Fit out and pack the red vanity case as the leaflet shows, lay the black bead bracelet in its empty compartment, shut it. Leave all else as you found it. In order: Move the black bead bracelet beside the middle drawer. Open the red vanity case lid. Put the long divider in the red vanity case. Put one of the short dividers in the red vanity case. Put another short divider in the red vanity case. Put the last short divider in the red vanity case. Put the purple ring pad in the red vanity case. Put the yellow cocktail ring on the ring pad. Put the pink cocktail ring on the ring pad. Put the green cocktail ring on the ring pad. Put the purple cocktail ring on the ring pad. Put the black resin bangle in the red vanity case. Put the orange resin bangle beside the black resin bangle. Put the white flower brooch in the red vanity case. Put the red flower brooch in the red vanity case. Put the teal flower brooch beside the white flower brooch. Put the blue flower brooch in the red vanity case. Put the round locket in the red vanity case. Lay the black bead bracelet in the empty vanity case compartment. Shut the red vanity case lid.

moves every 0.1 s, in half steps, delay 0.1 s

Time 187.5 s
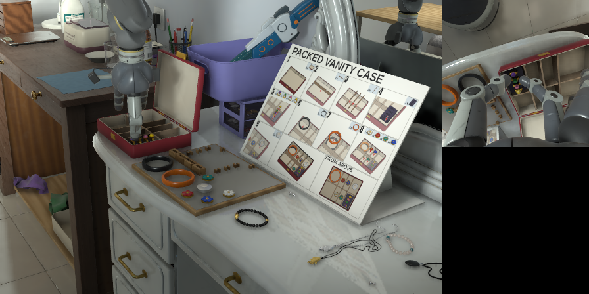C523 R447637601499600504480496598016t500479676i530624657m500519678r470624657e427500530

R494448495
R496468498
hold
R500500500
hold
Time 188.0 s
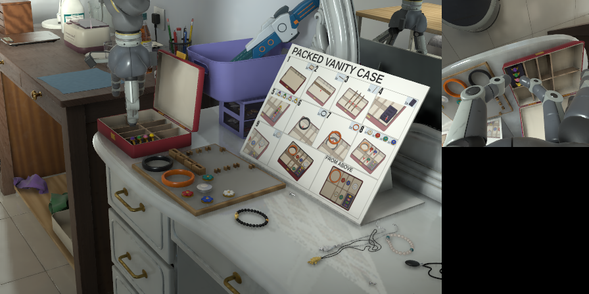C523 R446628599499600504480496598016t500479676i530624657m500519678r470624657e424495525

hold
hold
hold
hold
hold
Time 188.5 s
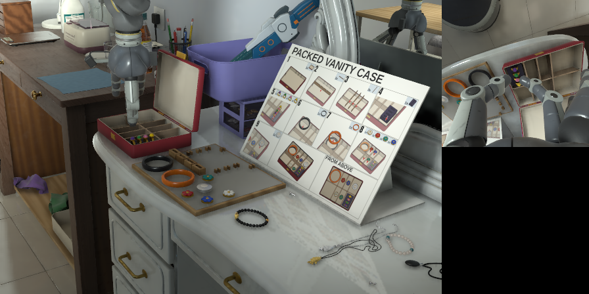C523 R446628599499600503480496598016t500479676i530624657m500519678r470624657e424495525

hold
hold
hold
hold
hold
